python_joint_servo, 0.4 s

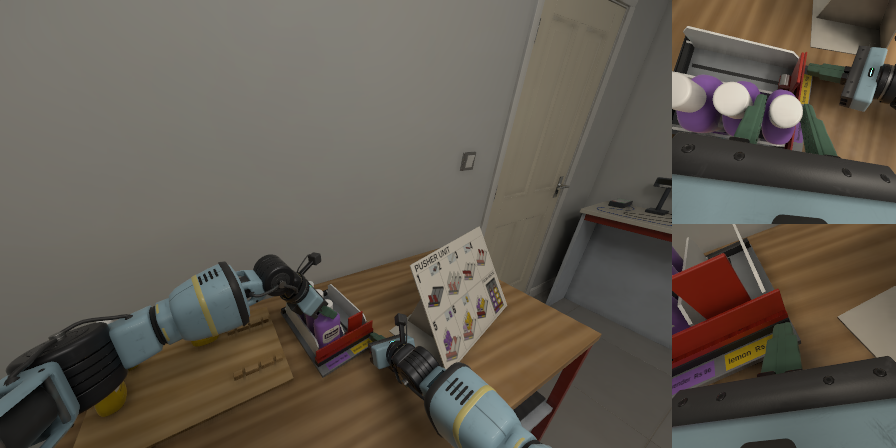R joints 77 0 -74 41 -144 13 23, 718 51 826, 72 51 -46, 57 -82 -2, 0. L joints 87 38 -67 82 -108 55 -3, 664 179 952, 49 -41 -77, -66 -75 -2, 41. Torso joints 457. Base. Head 15 23. Camera 170 24 1411, 89 24 -38, 26 -97 0
right.servo_j([1.346, 0.004, -1.290, 0.709, -2.505, 0.229, 0.401])
right.gripper.move(0.000)
left.servo_j([1.512, 0.667, -1.164, 1.427, -1.892, 0.960, -0.052])
left.gripper.move(0.041)
torso.move(0.457)
base.move(0.000, 0.000, 0.000)
head.move(0.260, 0.393)

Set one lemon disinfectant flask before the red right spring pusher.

right.servo_j([1.350, 0.000, -1.311, 0.691, -2.474, 0.233, 0.392])
left.servo_j([1.546, 0.665, -1.157, 1.431, -1.878, 1.006, -0.043])
left.gripper.move(0.047)
